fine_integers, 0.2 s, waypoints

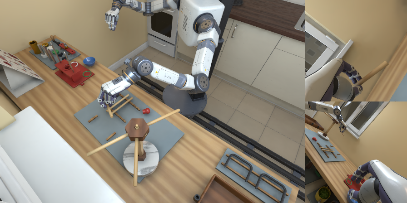R 585 -152 209, 28 41 -87, 41 76 50, 20, tips 15 29 124, 24 64 126, 6 64 125, -10 40 66, -21 39 60. L 683 551 258, 39 30 -87, -89 -14 -44, 8, tips 15 -35 124, 24 -57 126, 6 -58 125, -10 -43 56, -22 -42 52. Base. Camera 613 1040 850, -16 -60 -78, -97 25 0
58547,-15157,20891,7215,27838,7277,2010,1502,2902,12418,2375,6409,12551,633,6414,12520,-978,4049,6586,-2100,3929,5955,68330,55114,25827,-20569,16567,-1631,794,1514,-3473,12407,2356,-5749,12555,647,-5784,12473,-1037,-4302,5634,-2188,-4190,5168,0,0,0

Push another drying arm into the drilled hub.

58603,-15135,20883,7162,27748,7277,1981,1453,2808,12460,2375,6477,12571,635,6389,12522,-983,4078,6508,-2071,3931,5968,68119,57517,27555,-21364,14453,-1631,0,1616,-4231,12164,2292,-5347,12357,619,-5513,12341,-1056,-4333,5611,-2129,-4093,5233,-27,50,-4
